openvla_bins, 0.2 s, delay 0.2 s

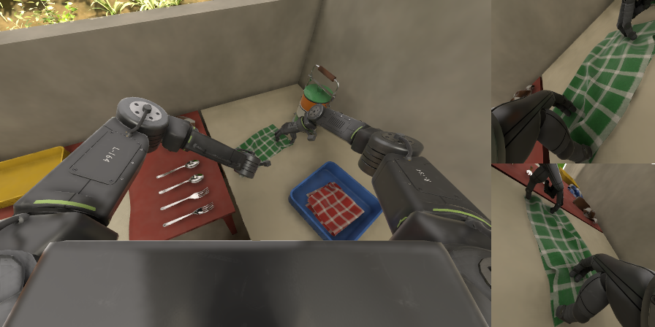R 186 -108 782, 1 50 87, -95 -26 15, 49, tips 13 9 104, 20 71 105, 5 70 105, -8 34 55, -18 33 50. L -17 11 712, 0 50 86, 35 81 -47, 59, tips 13 -4 104, 20 -75 105, 5 -75 105, -8 -34 55, -18 -33 50. Base. Head 0 60. Camera 1436, 0 -50 -87

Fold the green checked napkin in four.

129 129 129 128 128 128 193 128 132 128 128 128 128 128 128 128 128 128 128 128 128 128 128 128 128 128 128 128 182 128 128 128 128 128 128 128 128 128 128 128 128 128 128 128 128 128 128 128 128
